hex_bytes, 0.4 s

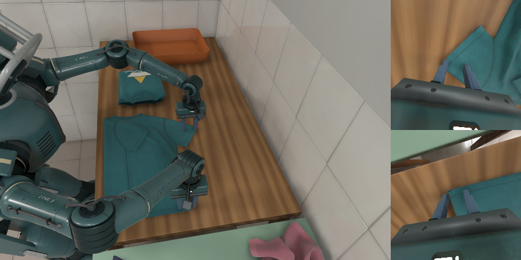R 27 845 513, 0 100 0, -98 0 -18, 36. L 30 848 867, -1 100 0, -98 -1 -19, 36. Base. Camera 869, 5 70 71, 100 -6 0

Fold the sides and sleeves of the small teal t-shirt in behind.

80080283E800800800ACF801800832800800800AC1800800800
